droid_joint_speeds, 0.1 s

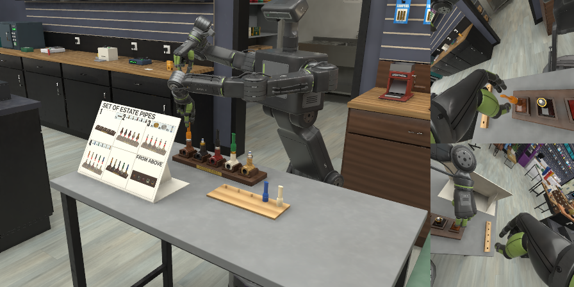R joints 110 72 -70 128 -92 96 -125, 382 -278 352, 0 0 -100, 100 0 0, 6, tips 15 32 124, 15 62 125, 7 44 74, -10 40 66, -21 39 59. L joints 87 -5 -87 52 123 -82 -79, 450 -134 166, -1 -2 -100, 68 73 -2, 33, tips 15 -23 124, 24 -71 125, 6 -71 125, -10 -40 66, -21 -39 59. Torso joints 471. Base. Camera 1250 1250 642, -53 -78 -34, -83 56 1

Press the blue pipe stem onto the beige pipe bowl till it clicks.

[0.00, 0.00, 0.00, 0.00, 0.00, 0.00, 0.00, 0.94, 0.000, 0.000, 0.000, 0.000, 0.000, 0.000, 0.000, 0.000, 0.000, 0.000, 0.000, 0.000, 0.000, 0.000, 0.000, 0.22, 0.05, 0.20, 0.06, 0.05, -0.22, 0.18, 0.66, 0.000, 0.000, 0.000, 0.000, 0.000, 0.000, 0.000, 0.000, 0.000, 0.000, 0.000, 0.000, 0.000, 0.000, 0.000, 0.000, 0.000, 0.000, 0.00]
